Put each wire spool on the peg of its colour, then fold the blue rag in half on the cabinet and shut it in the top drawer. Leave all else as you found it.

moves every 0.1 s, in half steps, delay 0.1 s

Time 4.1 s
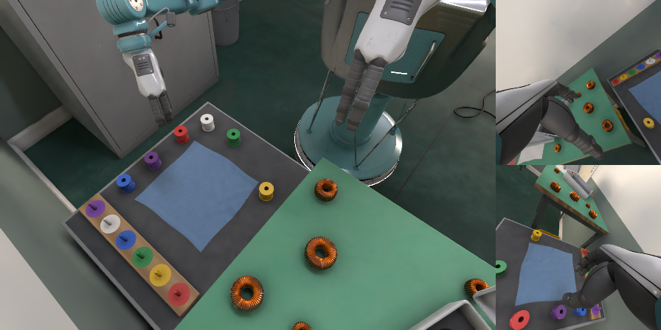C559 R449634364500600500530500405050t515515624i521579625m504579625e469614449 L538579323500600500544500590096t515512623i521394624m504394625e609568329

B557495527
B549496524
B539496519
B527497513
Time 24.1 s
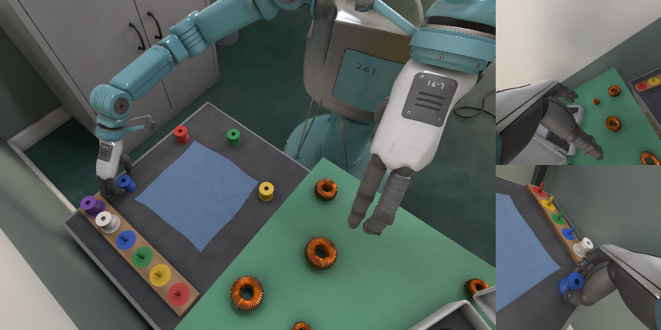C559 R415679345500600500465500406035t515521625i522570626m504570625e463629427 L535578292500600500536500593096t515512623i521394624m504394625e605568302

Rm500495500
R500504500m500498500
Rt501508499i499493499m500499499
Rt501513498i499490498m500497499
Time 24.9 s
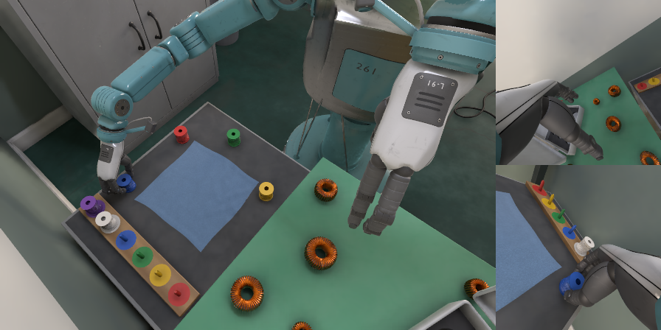C559 R415680345500600500465500406031t515520624i521567626m504566625e463629426 L535578292500600500536500593096t515512623i521394624m504394625e605568302

R500480500t501515497
R500458498
R499434496
R501422487500496500500t502516497i499489497
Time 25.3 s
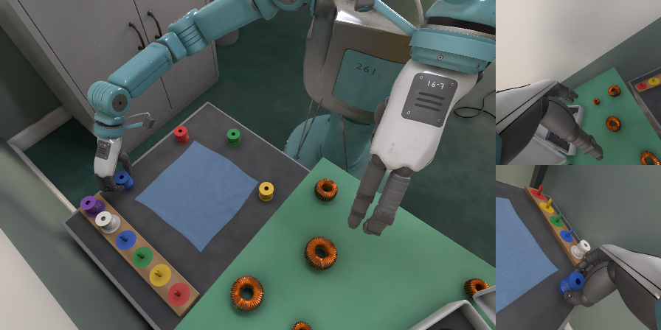C559 R415674344500600500465500406030t515521624i522566625m504565625e462627427 L535578292500600500536500593096t515512623i521394624m504394625e605568302

R508434457500488500500t502519496i499488497m501495499
R515460426500482500500t502520495i499487496
R516482406500476500500
R518492397500474500500m500494498
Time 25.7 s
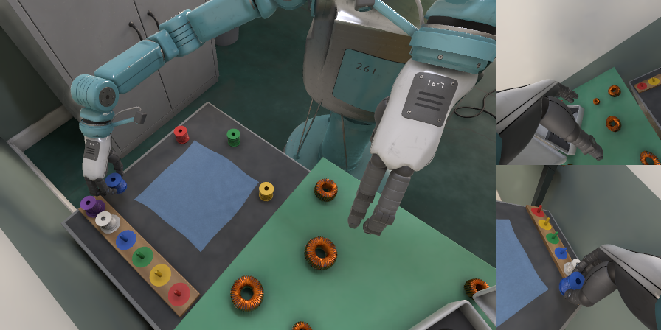C559 R417662333500600500474500404030t515522624i521567626m504566625e458623421 L535579292500600500536500593096t515512623i521394624m504394625e605568302

R520496396500472500500
R519496401498474500500
R515500418498478500500
R512504439498484500500
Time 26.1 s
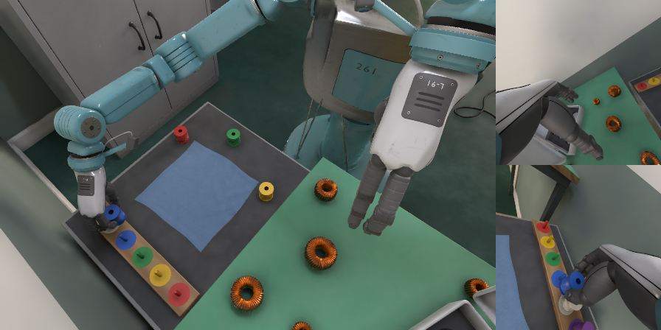C559 R421662312500600500493500400030t515522624i521567626m504566625e459623398 L535578292500600500536500593096t515512623i521394624m504394625e605568302

R506512466
R503518485500498500500
R501514496
hold
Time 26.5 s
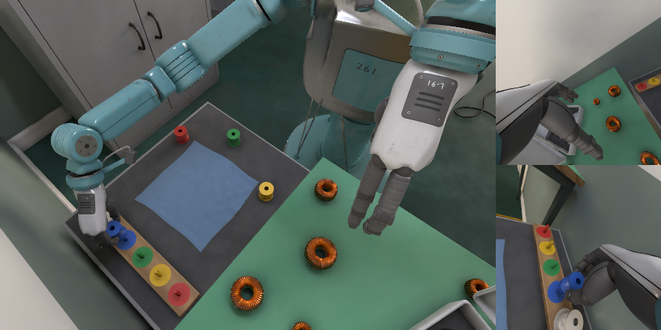C559 R423665306501600500498500400030t515522624i521567626m504566625e461621388 L535578292500600500536500593096t515512623i521394624m504394625e605568302

hold
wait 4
R499500502
hold
hold
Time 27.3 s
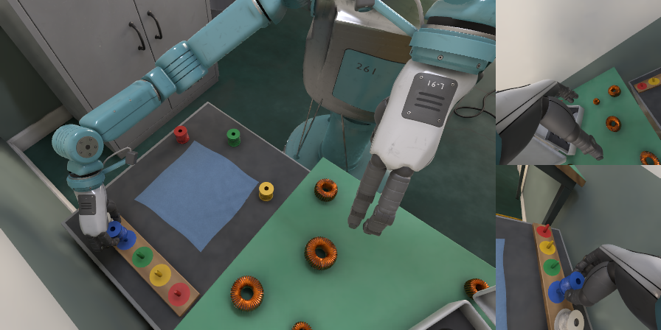C559 R423665306500600500498500400030t515522624i521567626m504566625e461622388 L535578292500600500536500593096t515512623i521394624m504394625e605568302

hold
R500504500
R500508500
R500510500
R500512500
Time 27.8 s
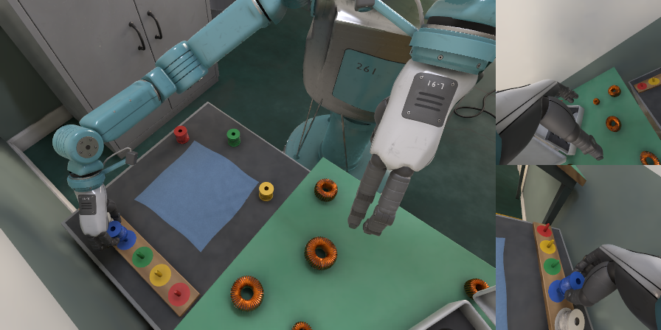C559 R422666306500600500498500400030t515522624i521567626m504566625e461622388 L535578292500600500536500593096t515512623i521394624m504394625e605568302

R500514500
R500516500
R500522500
R500528500
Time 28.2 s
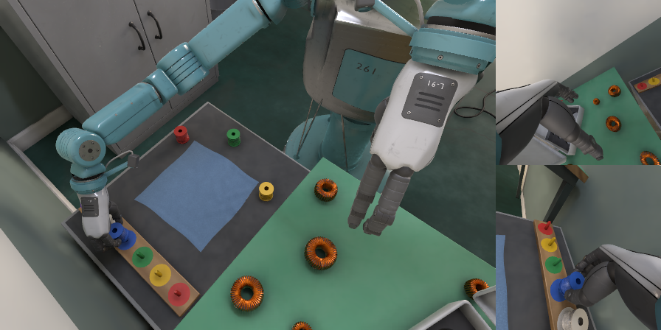C559 R422669306500600500498500400030t515522624i521567626m504566625e462623388 L535578292500600500536500593096t515512623i521394624m504394625e605568302

R500530500
R500528500t501514497i499490497m500496499
R500518500t500505499i500496499m500499499
R500506500t500499500i500501500m500501500
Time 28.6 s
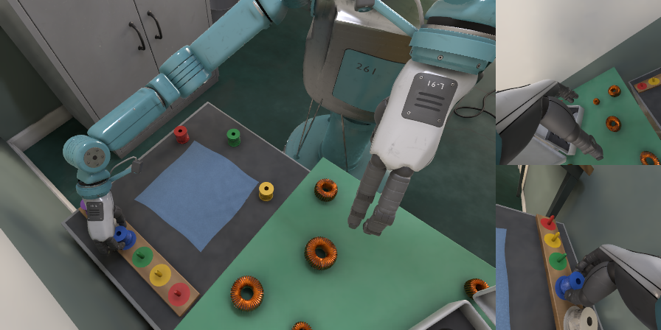C559 R422675306501600500498500400030t515522624i521567626m504566625e463624387 L535578292500600500536500593096t515512623i521394624m504394625e605568302

Rt500499500i500501500m500501500
Rt500499500i500502500m500502500
Rt500498500i500502500m500503500
R500500500t500495500i500507500m500507500
